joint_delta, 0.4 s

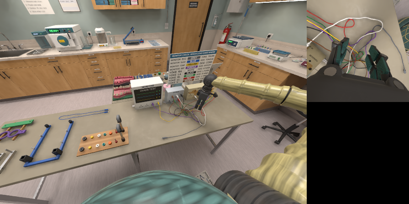R joints 133 82 38 111 -89 -78 -11, 607 -562 932, 3 1 -100, -62 78 -1, 58. Torso joints 659. Base. Head -16 42. Camera 131 -38 1515, 71 -20 -67, -28 -96 -1

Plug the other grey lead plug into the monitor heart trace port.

R481493502616484527465500 T499 B500500500 E501500
